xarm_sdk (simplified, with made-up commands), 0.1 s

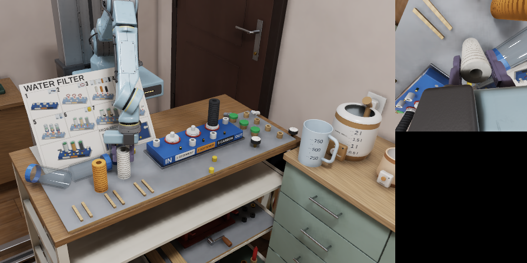R 629 -184 886, 17 -11 -98, -49 -87 1, 41. Base. Camera 1547 -616 1584, -69 52 -51, 58 81 5
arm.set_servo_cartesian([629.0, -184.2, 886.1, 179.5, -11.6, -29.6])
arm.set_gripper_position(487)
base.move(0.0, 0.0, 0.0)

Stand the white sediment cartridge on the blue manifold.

arm.set_servo_cartesian([628.9, -184.2, 886.1, 179.5, -11.7, -29.6])
arm.set_gripper_position(374)
